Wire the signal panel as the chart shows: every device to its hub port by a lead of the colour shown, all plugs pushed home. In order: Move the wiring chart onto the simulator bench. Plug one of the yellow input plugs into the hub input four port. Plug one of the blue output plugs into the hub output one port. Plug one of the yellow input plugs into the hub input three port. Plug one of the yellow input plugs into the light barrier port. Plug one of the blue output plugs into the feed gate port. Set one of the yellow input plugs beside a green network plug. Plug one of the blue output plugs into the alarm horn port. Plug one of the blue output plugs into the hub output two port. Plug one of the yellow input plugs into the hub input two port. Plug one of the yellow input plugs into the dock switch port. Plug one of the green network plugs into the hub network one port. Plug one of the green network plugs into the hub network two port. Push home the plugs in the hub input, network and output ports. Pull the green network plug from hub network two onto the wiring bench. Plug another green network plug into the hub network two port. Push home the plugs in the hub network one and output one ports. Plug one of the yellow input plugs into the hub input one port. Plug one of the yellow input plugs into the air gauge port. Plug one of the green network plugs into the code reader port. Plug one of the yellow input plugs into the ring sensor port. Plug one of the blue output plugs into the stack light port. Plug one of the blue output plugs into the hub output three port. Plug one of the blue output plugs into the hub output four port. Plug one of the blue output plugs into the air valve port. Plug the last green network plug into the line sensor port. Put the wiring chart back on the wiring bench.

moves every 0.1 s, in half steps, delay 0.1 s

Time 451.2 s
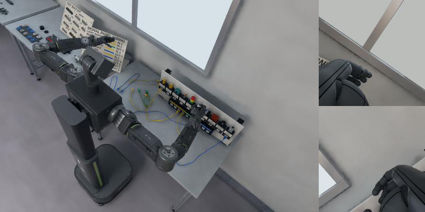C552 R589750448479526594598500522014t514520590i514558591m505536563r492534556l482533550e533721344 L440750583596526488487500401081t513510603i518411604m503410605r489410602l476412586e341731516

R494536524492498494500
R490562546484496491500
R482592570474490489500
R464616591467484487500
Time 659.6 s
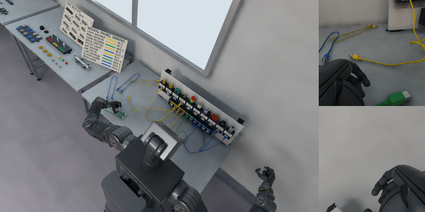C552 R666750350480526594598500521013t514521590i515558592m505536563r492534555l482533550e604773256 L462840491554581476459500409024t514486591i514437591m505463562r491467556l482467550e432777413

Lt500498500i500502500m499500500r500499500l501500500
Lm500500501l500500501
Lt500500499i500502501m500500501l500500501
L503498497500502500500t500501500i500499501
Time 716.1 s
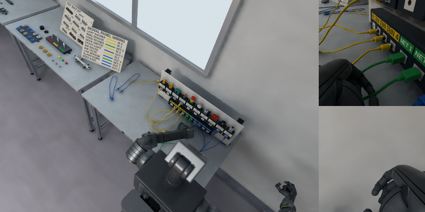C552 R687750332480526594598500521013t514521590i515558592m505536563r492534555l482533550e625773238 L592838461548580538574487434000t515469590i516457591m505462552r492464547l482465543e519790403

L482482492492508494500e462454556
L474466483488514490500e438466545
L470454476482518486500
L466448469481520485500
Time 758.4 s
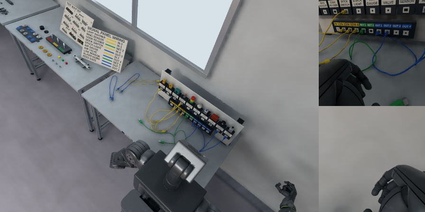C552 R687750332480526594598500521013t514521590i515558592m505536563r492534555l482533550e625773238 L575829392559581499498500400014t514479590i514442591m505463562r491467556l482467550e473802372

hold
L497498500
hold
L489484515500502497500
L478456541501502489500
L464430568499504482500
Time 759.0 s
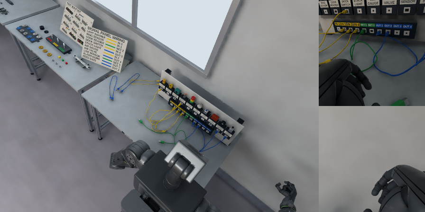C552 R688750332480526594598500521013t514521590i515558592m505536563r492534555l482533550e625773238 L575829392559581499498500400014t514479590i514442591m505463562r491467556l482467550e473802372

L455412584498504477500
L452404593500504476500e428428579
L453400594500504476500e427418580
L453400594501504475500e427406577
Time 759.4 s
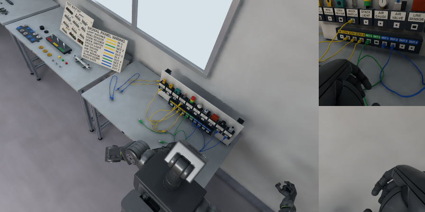C552 R687750332480526594598500521013t514521590i515558592m505536563r492534555l482533550e625773238 L569817403566575497496500400014t514479590i514442591m505463562r491467556l482467550e464795380

L452400593500504476500e427394572
L452400593500504476500e429384565
L452400593498504474500e432376556
L455400593500504473500e438374545
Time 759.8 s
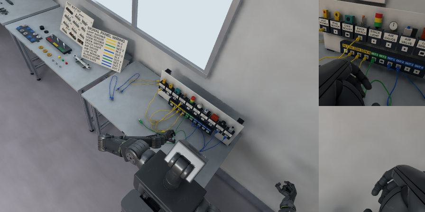C552 R687750332480526594598500521013t514521590i515558592m505536563r492534555l482533550e625773238 L562802418575566496494500400014t514479590i514442591m505463562r491467556l482467550e453780392

L455400593500504473500e445378531
L456400591500504476500e453394516
L456400591500504476500e463414504
L456398591498504474500e470428497
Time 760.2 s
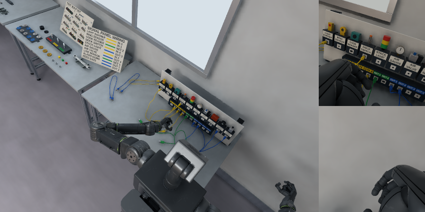C552 R687750332480526594598500521013t514521590i515558592m505536563r492534555l482533550e625773238 L556787432583555493492499400014t514479590i514442591m505463562r491467556l482467550e444760398

L455398593498504474500e473436495
L453398594500504473500e482452495
L453398594500504473500e487460498
L453396594500502473500e493470501
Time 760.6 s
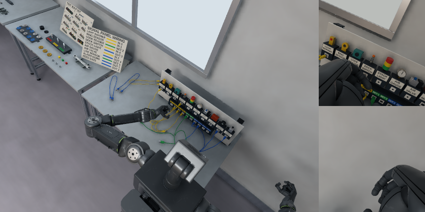C552 R687750332480526594598500521013t514521590i515558592m505536563r492534555l482533550e625773238 L550773446589545490489499401014t514479590i514442591m505463562r491467556l482467550e439750398

L452396595498502474500e501480507
L455404587500502476500e505496509
L461418573500502479500e509508510
L471440551501502483500e508508509
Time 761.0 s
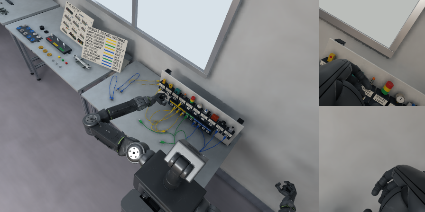C552 R687750332480526594598500521013t514521590i515558592m505536563r492534555l482533550e625773238 L543757461593533488487499401014t514479590i514442591m505463562r491467556l482467550e439746399

L483462529e505506506
L491482514500500494500
L497492503
hold
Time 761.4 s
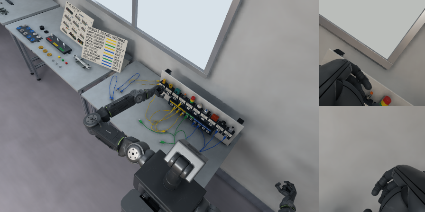C552 R687750332480526594598500521013t514521590i515558592m505536563r492534555l482533550e625773238 L540750467595527487486500401014t514479590i514442591m505463562r491467556l482467550e440747400

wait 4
L499498496
hold
hold
hold
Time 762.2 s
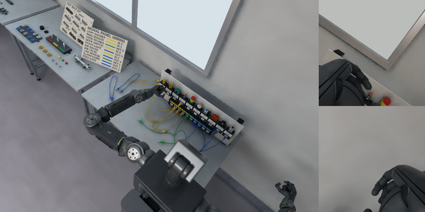C552 R687750332480526594598500521013t514521590i515558592m505536563r492534555l482533550e625773238 L540750467596526487487500401014t514479590i514442591m505463562r491467556l482467550e440747400

hold
B500503500
B500509500
B501516500
B501523500
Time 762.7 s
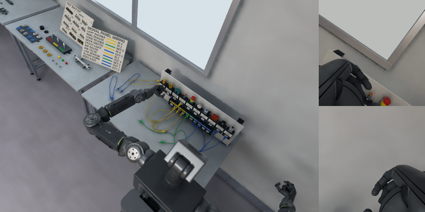C552 R687750332480526594598500521013t514521590i515558592m505536563r492534555l482533550e624773239 L540749468596527487487500401014t514479590i514442591m505463562r491467556l482467550e439747401

B502529500
B502536500
B502542500
B502547500
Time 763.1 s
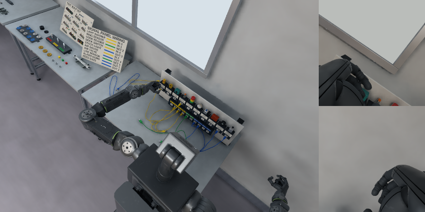C552 R678750341480526594598500521013t514521590i515558592m505536563r492534555l482533550e616773248 L531749476596526487487500401014t514479590i514442591m505463562r491467556l482467550e431747409

B502551500
B503556501
B503561501
B503565500
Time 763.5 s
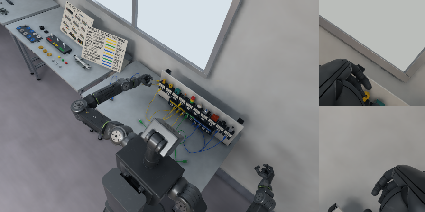C552 R664750356480526594598500521013t514521590i515558592m505536563r492534555l482533550e601773262 L516749491596526487487500401014t514479590i514442591m505463562r491467556l482467550e416747424

B503568500
L494500500 B504570500
B504571500
B504573500
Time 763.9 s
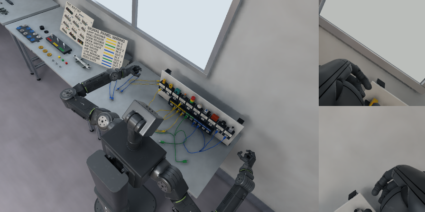C552 R644750376479526594598500521013t514521590i515558592m505536563r492534555l482533550e582773282 L497749511596526487487500401014t514479590i514442591m505463562r491467556l482467550e397747443

B503573500
B503573500
B503572501
B504571501
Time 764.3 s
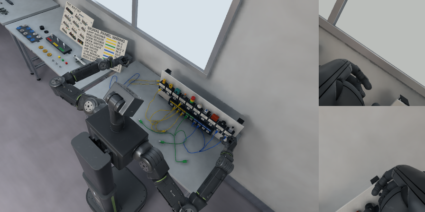C552 R623750397480526594598500521013t514521590i515558592m505536563r492534555l482533550e561773304 L475750533596526487487500401014t514479590i514442591m505463562r491467556l482467550e375747465

B504569500
B503566500
B503563500
B503559500
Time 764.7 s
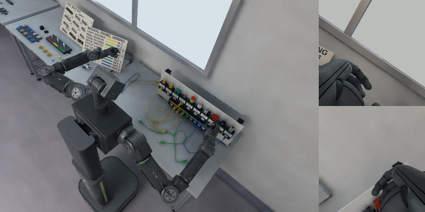C552 R603750418479526594598500521013t514521590i515558592m505536563r492534555l482533550e541773324 L455750553596526487487500401014t514479590i514442591m505463562r491467556l482467550e355747485

B503555500
B502550500
B502544500
B502538500
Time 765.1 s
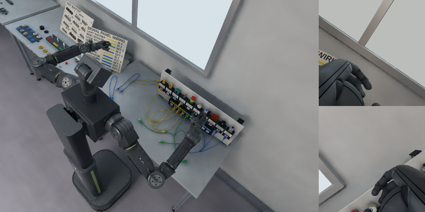C552 R586750435479526594598500521013t514521590i515558592m505536563r492534555l482533550e525773341 L438750570596526487487500401014t514479590i514442591m505463562r491467556l482467550e339747501

B502533501
B501527500
B501520500
B500512500
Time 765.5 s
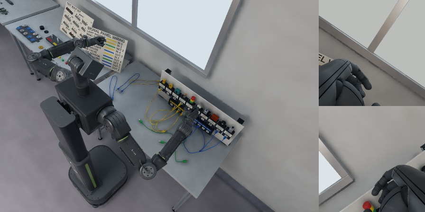C552 R576750445479526594598500521013t514521590i515558592m505536563r492534555l482533550e515773351 L429750580596526487487500401014t514479590i514442591m505463562r491467556l482467550e329747511

B500506500
hold
hold
hold
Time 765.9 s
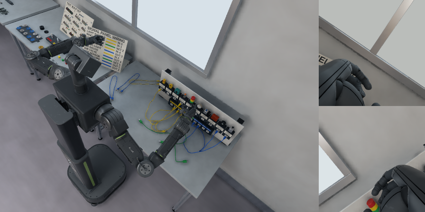C552 R574750447479526594598500521013t514521590i515558592m505536563r492534555l482533550e512773353 L426750582596526487487500401014t514479590i514442591m505463562r491467556l482467550e326747514

hold
hold
R473530506493496498500
R447562513486492496500
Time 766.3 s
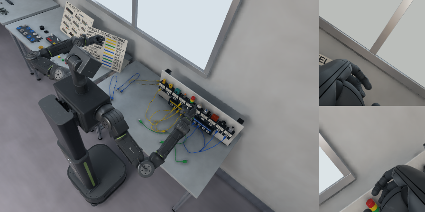C552 R574750447479526594598500521013t514521590i515558592m505536563r492534555l482533550e512773353 L426750582596526487487500401014t514479590i514442591m505463562r491467556l482467550e327747514

R425590519480488496500
R415600523478486493500
R411604524478484493500
R411604524478484493500
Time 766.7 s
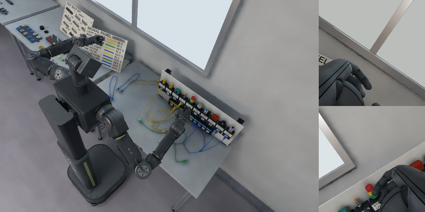C552 R565761449476534591597500526013t514521590i515558592m505536563r492534555l482533550e507776352 L426750582596526487487500401014t514479590i514442591m505463562r491467556l482467550e327747514

R411604524476484492500
R413604523476484492500
R411606524476484492500
R411606524476484492500
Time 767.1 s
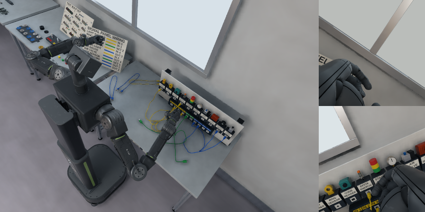C552 R552777453471546584594500533013t514521590i515558592m505536563r492534555l482533550e501780350 L426750582596526487487500401014t514479590i514442591m505463562r491467556l482467550e327747514

R411606524478484490500
R411604524478484490500
R411604524478484490500
R411604524478484490500
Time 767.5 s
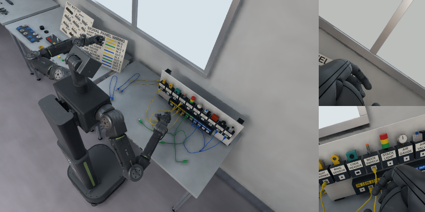C552 R539794457467557575591500541013t514521590i515558592m505536563r492534555l482533550e495784350 L426750582596526487487500401014t514479590i514442591m505463562r491467556l482467550e327747514

R411606524479484489500
R411606524478484488500
R411606524478484488500
R411606524478486488500
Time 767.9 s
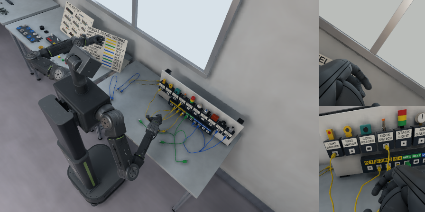C552 R525811461465567565588500548013t514521590i515558592m505536563r492534555l482533550e489789352 L426750582596526487487500401014t514479590i514442591m505463562r491467556l482467550e327747514

R422612522479486486500
R437614517479486486500
R458606511482486489500
R477588505486488491500
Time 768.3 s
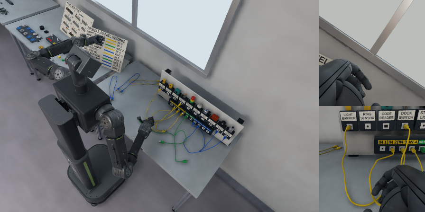C552 R513828464465576555584499554013t514521590i515558592m505536563r492534555l482533550e481795357 L426750582596526487487500401014t514479590i514442591m505463562r491467556l482467550e327747514

R490558501490492495500
R497532500494496497500
hold
R500504497
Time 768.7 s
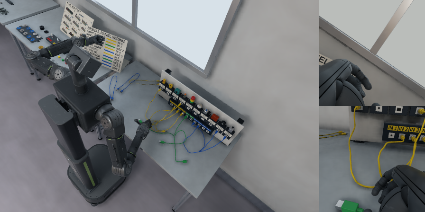C552 R510839465465581548581500559013t514521590i515558592m505536563r492534555l482533550e481797360 L426750582596526487487500401014t514479590i514442591m505463562r491467556l482467550e327747514

hold
hold
R488502514500488500500
R477508529500476500500
R473514535500470500500
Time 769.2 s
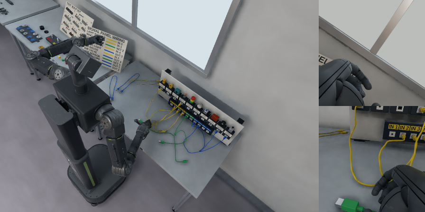C552 R510840465465581547580500560013t514521590i515558592m505536563r492534555l482533550e481797360 L426750582596526487487500401014t514479590i514442591m505463562r491467556l482467550e327747514

R476522530500474500500
R483528520500482500500
R488532511
R493528507
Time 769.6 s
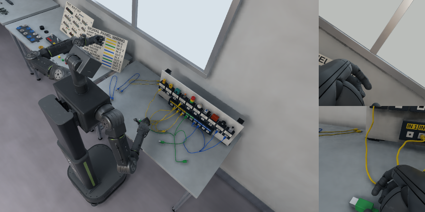C552 R506843470459581542571500570013t514521590i515558592m505536563r492534555l482533550e488797364 L426750582596526487487500401014t514479590i514442591m505463562r491467556l482467550e327747514

R494524503
hold
hold
hold
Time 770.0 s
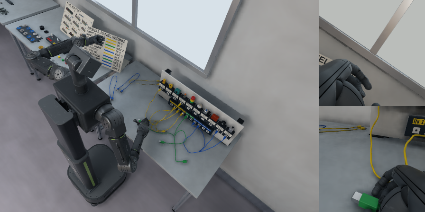C552 R505847471458581541570500571013t514521590i515558592m505536562r492534555l482533550e488798365 L426750582596526487487500401014t514479590i514442591m505463562r491467556l482467550e327747514

Rt500501500i500497499
Rt500503501i500495500
Rt500503500i500495500
Rt500504500i500495500
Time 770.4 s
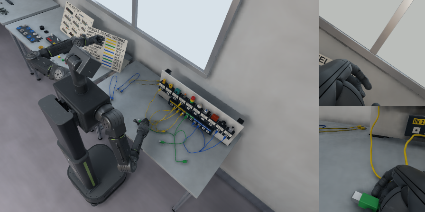C552 R505847471458581541570500571011t514522590i515556591m505536562r492534555l482533550e488798365 L426750582596526487487500401014t514479590i514442591m505463562r491467556l482467550e327747514

Rt500499500i501495500
Rt500498500i501495500
Ri501495500
Ri501495500
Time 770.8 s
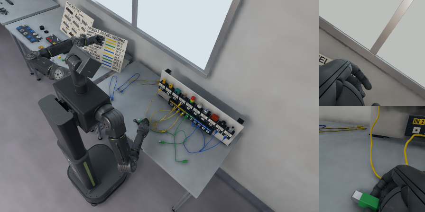C552 R505847471458581541570500571008t514522591i515550592m505536562r492534555l482533550e488798365 L426750582596526487487500401014t514479590i514442591m505463562r491467556l482467550e327747514

Rt500501500i500499500
Rt500505498i500496497m500500499r500500499l501500499
Rt501510497i501493495m500500497r500500497l501500498
Rt501512496i502490494
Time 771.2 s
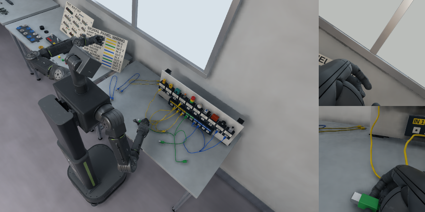C552 R505847471458581541570500571006t514523591i516547592m505536562r492534555l482533550e488798365 L426750582596526487487500401014t514479590i514442591m505463562r491467556l482467550e327747514

Rm500500497l501500498
Ri502489494m500500497r500500498l500500498
Rt501511495r500500498
Ri502488493m500500497r500500498l500500498
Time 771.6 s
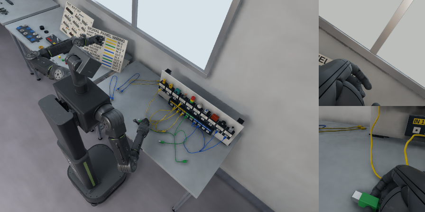C552 R505847471458581541570500571004t515525591i516547592m505537558r492534552l483533547e488798365 L426750582596526487487500401014t514479590i514442591m505463562r491467556l482467550e327747514

hold
Rm500500498r500500498l501501498
Rm500500498r500500498
hold
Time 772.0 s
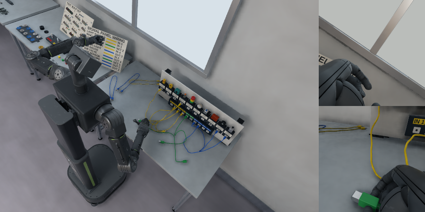C552 R505847471458581541570500571004t515525591i515547592m505537555r492533550l482533545e488798365 L426750582596526487487500401014t514479590i514442591m505463562r491467556l482467550e327747514

Rm500501498r500501498l500500499
R500500497
R500484497
R503464492
R512428481t500509496i502489494r500501499l500501499
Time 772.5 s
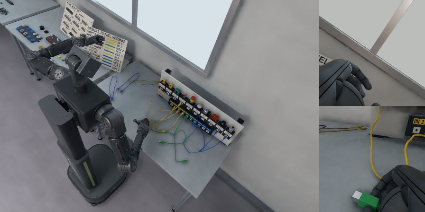C552 R505847471458581541570500571005t515525591i515547592m505538553r492534548l482534544e488798365 L426750582596526487487500401014t514479590i514442591m505463562r491467556l482467550e327747514

R522398464501502501500t500506497i502492496
R527376449503508506500t500505498i501493497
R531368436505514512500t501506497i499492495r499501500
R533366429508518515500t501507497i500491495
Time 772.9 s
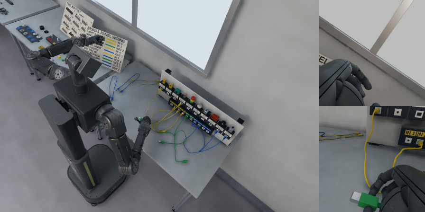C552 R508834467458581542571500570004t514525591i517548593m505538553r492535547l482535543e491794360 L426750582596526487487500401014t514479590i514442591m505463562r491467556l482467550e327747514

R533366427509518516500t501508496i501490494
R533368424508518517500t501509496i501489493
R536370424508520517500t501510495i500488492
R549376423508520517500t502511495i498487492
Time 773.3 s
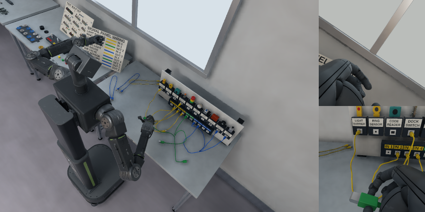C552 R513814457457576549578504563004t515525591i520547593m505538553r491536547l482535543e493783348 L426750582596526487487500401014t514479590i514442591m505463562r491467556l482467550e327747514

R562384422509520516500
R577394422509520516500
R589402419511520515500
R597406420511520515500
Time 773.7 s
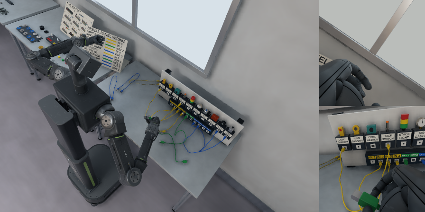C552 R521796445456570556583508555005t516525591i515547593m505538553r491536547l482535543e493771338 L426750582596526487487500401014t514479590i514442591m505463562r491467556l482467550e327747514

R602408419512520513500
R603410417512520513500
R605414419512520513500
R607424425512522513500
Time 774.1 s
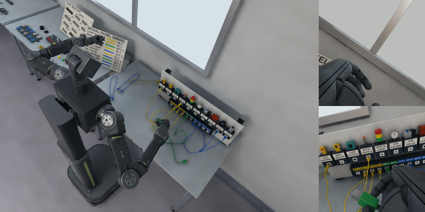C552 R536782434457564564588512546005t516525591i515547593m505538553r491536547l482535543e491766334 L426750582596526487487500401014t514479590i514442591m505463562r491467556l482467550e327747514

R607440436514526512500
R593472459508534506500
R574504487500542500500
R559536511492548494500
